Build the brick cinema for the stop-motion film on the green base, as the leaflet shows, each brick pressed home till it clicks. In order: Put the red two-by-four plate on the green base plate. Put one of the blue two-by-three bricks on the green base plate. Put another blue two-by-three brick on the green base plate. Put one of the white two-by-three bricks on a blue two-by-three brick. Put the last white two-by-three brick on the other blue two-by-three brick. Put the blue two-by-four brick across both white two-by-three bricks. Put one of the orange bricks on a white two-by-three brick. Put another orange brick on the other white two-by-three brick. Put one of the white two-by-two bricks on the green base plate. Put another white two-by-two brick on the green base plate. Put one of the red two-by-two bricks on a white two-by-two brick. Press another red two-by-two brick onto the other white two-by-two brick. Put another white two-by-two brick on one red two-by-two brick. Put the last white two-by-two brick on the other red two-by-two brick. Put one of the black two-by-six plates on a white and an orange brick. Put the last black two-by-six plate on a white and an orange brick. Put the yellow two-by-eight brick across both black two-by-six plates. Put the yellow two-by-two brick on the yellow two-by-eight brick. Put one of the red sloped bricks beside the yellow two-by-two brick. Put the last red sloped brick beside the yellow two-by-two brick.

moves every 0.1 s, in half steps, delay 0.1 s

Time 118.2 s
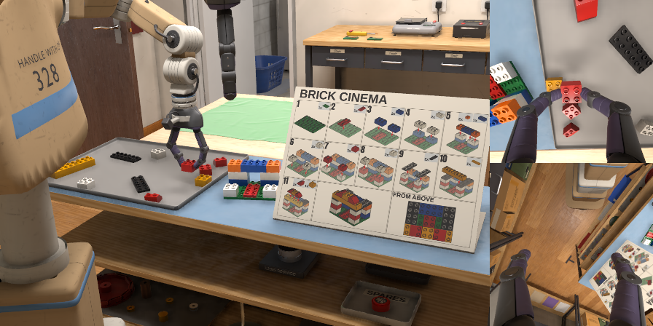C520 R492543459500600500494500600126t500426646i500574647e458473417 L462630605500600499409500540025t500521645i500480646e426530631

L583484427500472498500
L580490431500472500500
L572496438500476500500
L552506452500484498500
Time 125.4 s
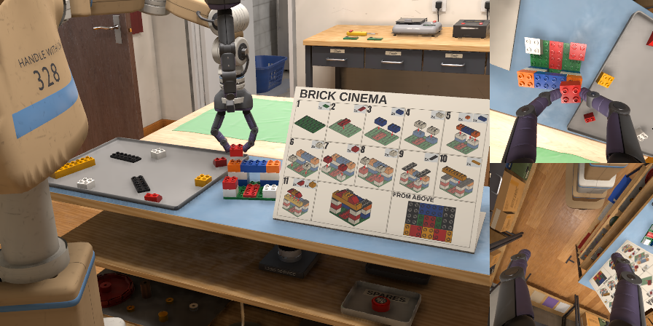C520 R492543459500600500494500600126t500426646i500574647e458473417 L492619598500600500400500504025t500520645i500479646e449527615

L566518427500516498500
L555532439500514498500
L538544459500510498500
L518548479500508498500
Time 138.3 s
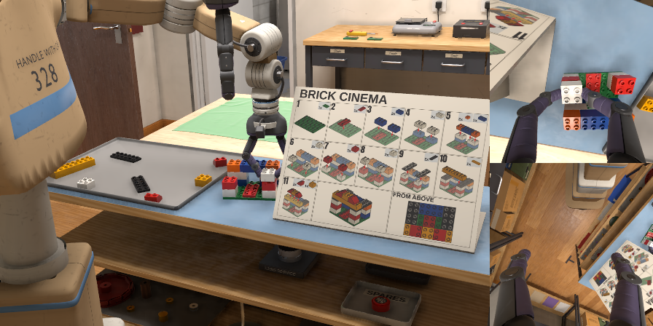C520 R492543459500600500494500600126t500426646i500574647e458473417 L507629583500600500401500517024t500521644i500481645e461535597

hold
L494504497
L494492497
L494490497
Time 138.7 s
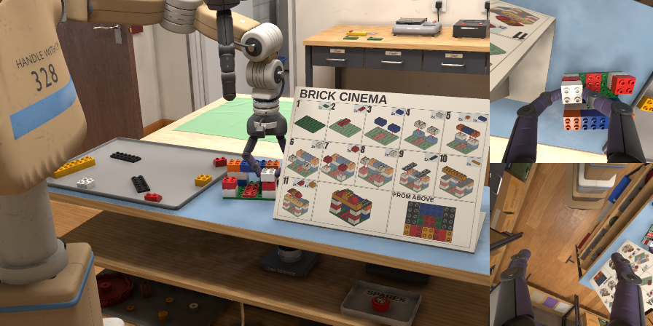C520 R492544459500600500494500600126t500426646i500574647e458473417 L507629583500600500401500517024t500522644i500481645e461534597

hold
hold
hold
hold
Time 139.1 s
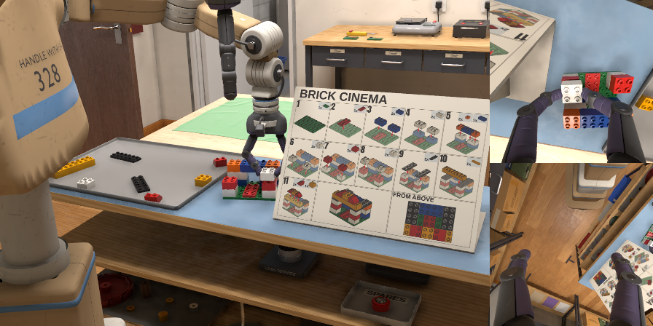C520 R492543459500600500494500600126t500426646i500574647e457473417 L506628583500600500401500517025t500522644i500481645e461534598

hold
L500498498
L500500498
L496500498
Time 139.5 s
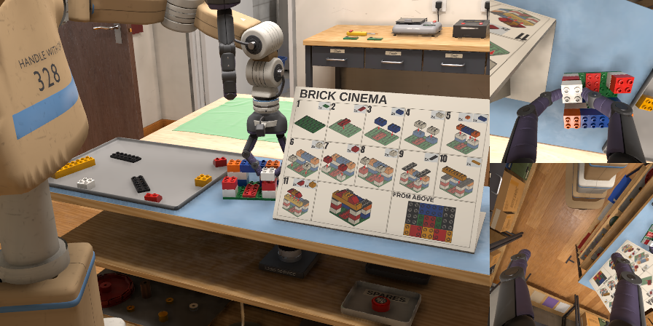C520 R492543459500600500494500600126t500426646i500574647e457473417 L507629583500600500401500517025t500522644i500481645e461534597

L494498497
L496498500
L500498502
L498496498
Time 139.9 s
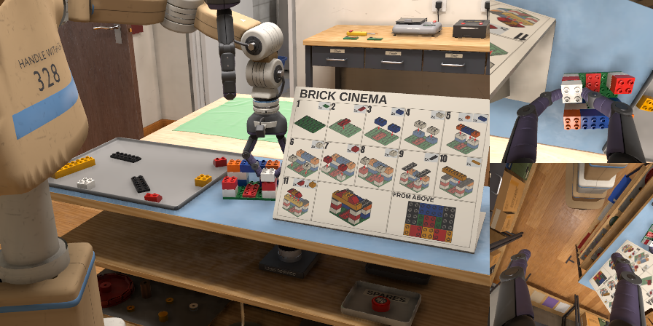C520 R492543459500600500494500600126t500426646i500574647e457473417 L507629583500600500401500517025t500522644i500481645e461534597

L497496494
L494498497
L492498503
L498498502
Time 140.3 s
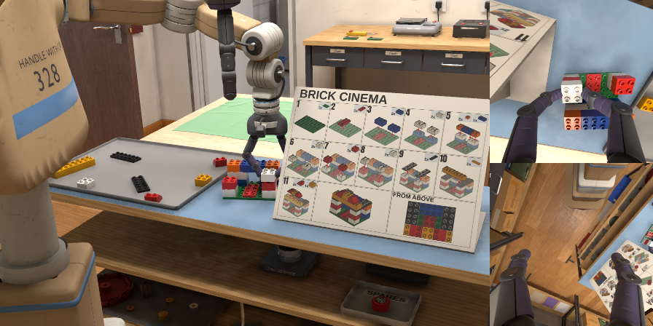C520 R492543459500600500494500600126t500426646i500574647e457473417 L506629583500600500401500517025t500522644i500481645e461534598

L502498498
L500498496
L494498497
L494500497
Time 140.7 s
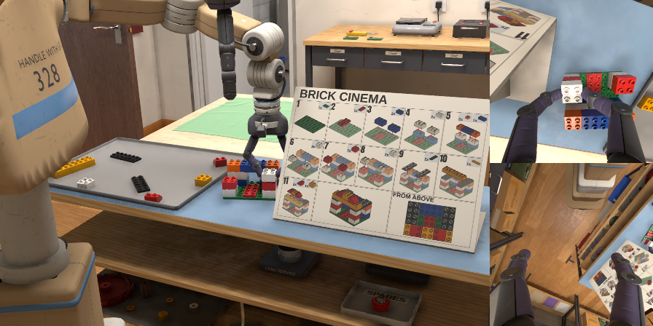C520 R492543459500600500494500600126t500426646i500574647e457473417 L507629583500600500401500517025t500522644i500481645e461534597

hold
hold
hold
L494504497498500500500
L494510497
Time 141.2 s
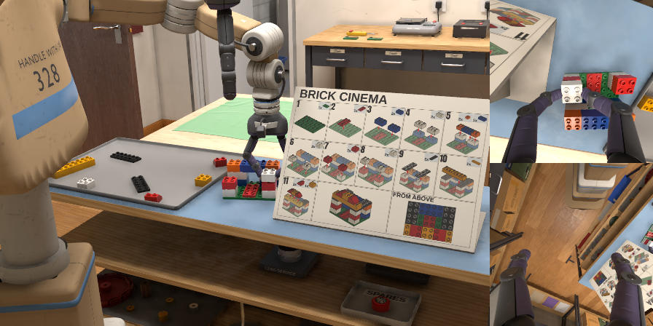C520 R492543459500600500494500600126t500426646i500574647e457473417 L507630583500600499401500517025t500522644i500481645e461534597

L494516499
L496518500
hold
L494514497
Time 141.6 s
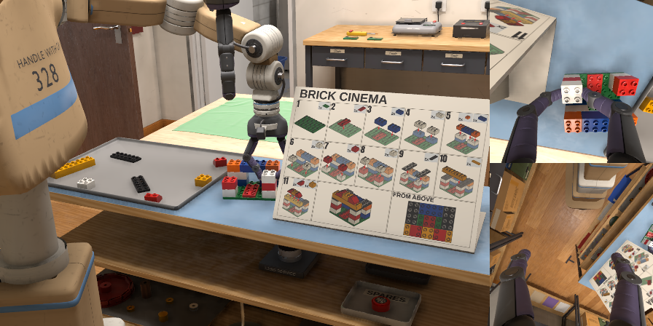C520 R492543459500600500494500600126t500426646i500574647e458473417 L507630583500600499401501517024t500522644i500481645e461535597

hold
hold
L494506499t500477491i500533484
L494500499t500492498i500512497
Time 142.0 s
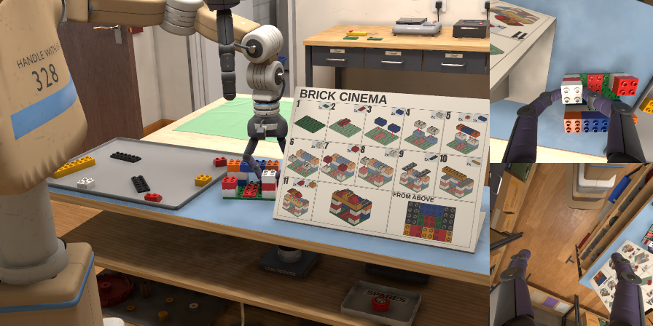C520 R492544459500600500494500600126t500426646i500574647e458473417 L507630583500600499401500517025t500522644i500481645e461535597

L494498497t500501500i500499500
L494494497t500503500i500498500
L494478499t500504500i500497500
L492458501i500498500
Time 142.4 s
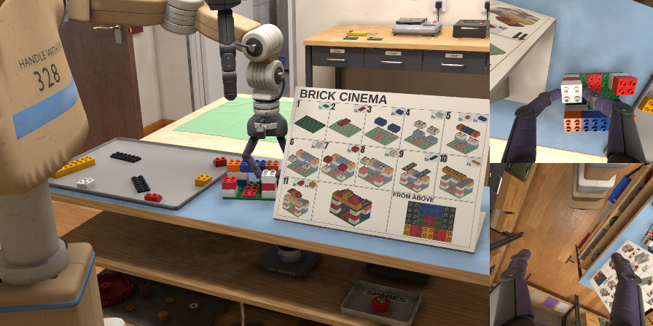C520 R492543459500600500494500600126t500426646i500574647e457473417 L507629583500600499401500517031t500525645i500478646e460534598

L477446506500502500500e488464527
L457446512500504500500t500502500i500495500
L432464524500506500500t500503501i500494501
L409490534500506502500
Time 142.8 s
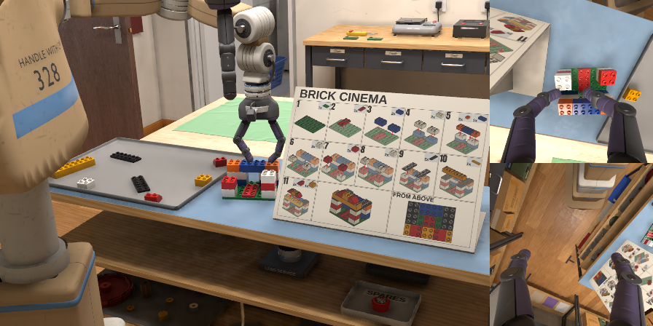C520 R492543459500600500494500600126t500426646i500574647e458473417 L498619586501600499402501519038t500528645i500474646e454528609

L392512539500508502500t500502501
L382522542500508502500
L378524540500508502500i500499500e416506565
L377522534500508502500t500501500e417500555
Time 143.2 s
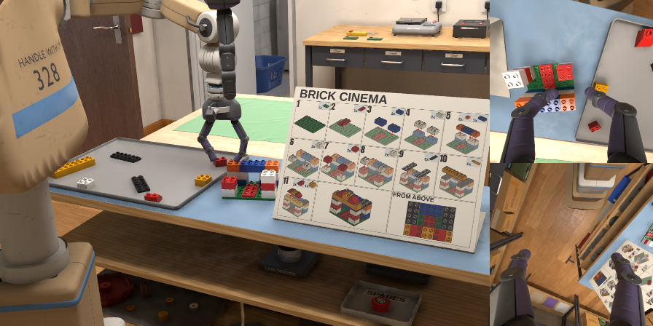C520 R492543459500600500494500600126t500426646i500574647e458473417 L474623595501600499403501525042t500530646i500471647e437529625

L377518530500508502500
L373516527500508502500
L371512525500508502500
L376508521500508500500
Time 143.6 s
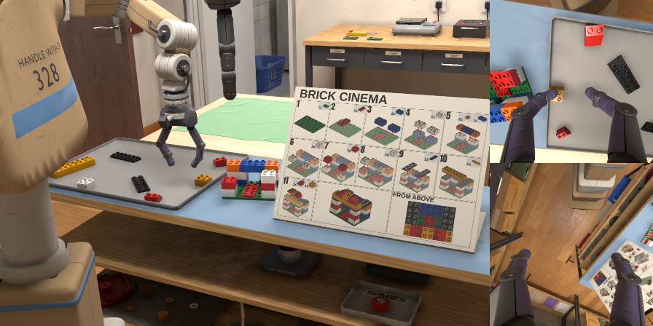C520 R492543459500600500494500600126t500426646i500574647e458473417 L448627602500600499405500531044t500531646i500470647e416530635

L378506518500506500500
L383502512500506502500
L389498509500506502500
L397498507500506500500
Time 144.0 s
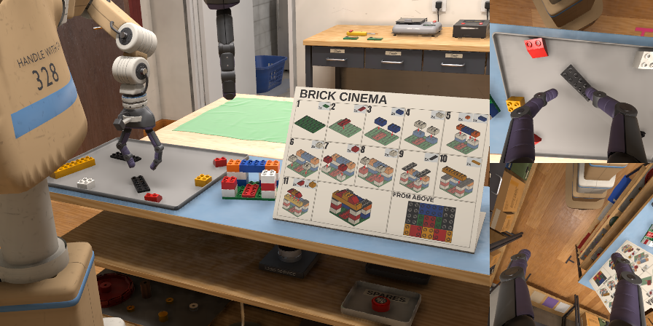C520 R492543459500600500494500600126t500426646i500574647e458473417 L423628605500600499406500535044t500531646i500470647e393527637

L399498507500506500500e395474485
L403498508500506500500e397474479
L407500506500506500500e400474469
L409504504500506500500e411474464
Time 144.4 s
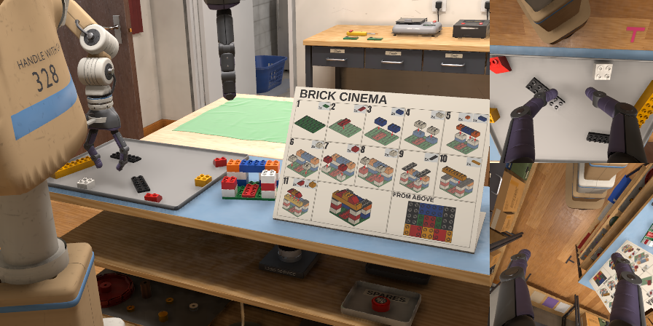C520 R492543459500600500494500600126t500426646i500574647e458473417 L402629607500600500408500539044t500531646i500470647e370521632

L425510504500506500500e429484466
L444516503
L470518501
L488514501
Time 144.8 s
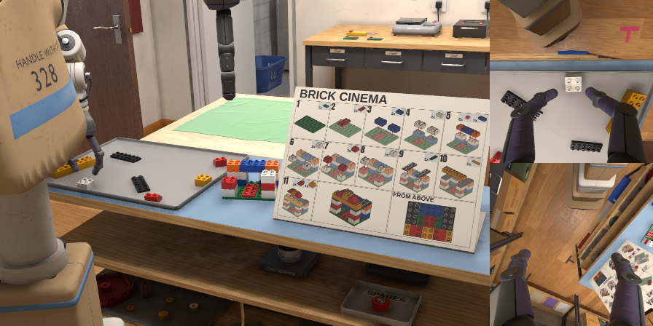C520 R492543459500600500494500600126t500426646i500574647e458473417 L391632608500600500409500542044t500531646i500470647e360519627

hold
L498500498
hold
L498498498
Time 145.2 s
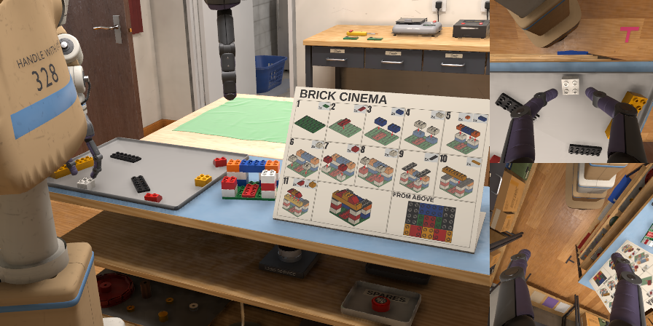C520 R492543459500600500494500600126t500426646i500574647e458473417 L390633608500600500409500542044t500531646i500470647e359520627

L498500498
L500508498
L500516496502502500500t500496500i500505500
L500522498e534510519
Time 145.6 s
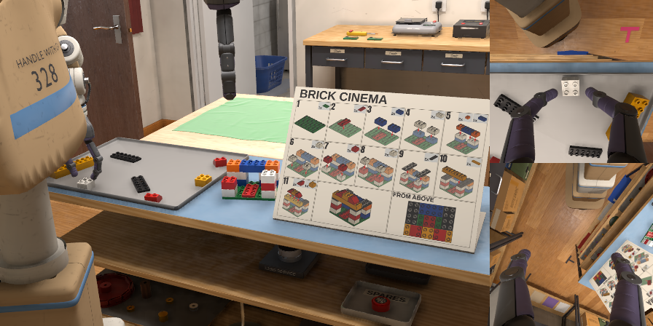C520 R492543459500600500494500600126t500426646i500574647e458473417 L390635608500600500409500542044t500531646i500470647e360520628

L500522498t500496500i500505500e552504527
L498516498t500496500i500505500e548502522
L498508496t500496500i500505500e531500513
Lt500496500i500505500e514498505
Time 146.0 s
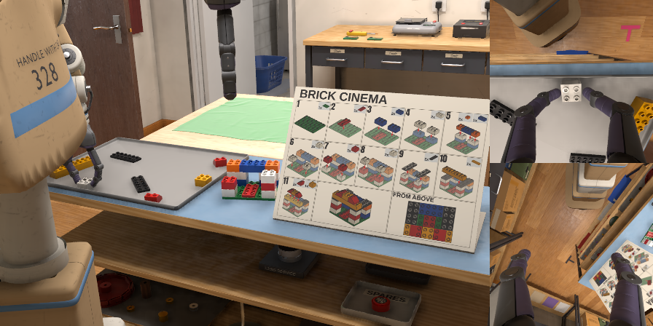C520 R492544459500600500494500600126t500426646i500574647e458473417 L390640608500600500410500543031t500524646i500477647e370522632

L498496498t500496500i500505500
L500486498t500495498i500509497
L508478495t500483493i500526488e502484500
L531474491500498500500t500472487i500540477
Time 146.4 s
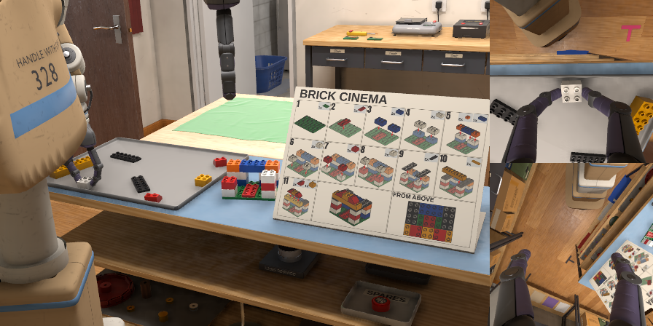C520 R492543459500600500494500600126t500426646i500574647e458473417 L391637607500600500409500543027t500523645i500480646e370520632

L553476487500496500500t500470485i500542474
L572480482500494500500t500470485i500542475
L580484479500494500500
L580486479500494500500t500471486
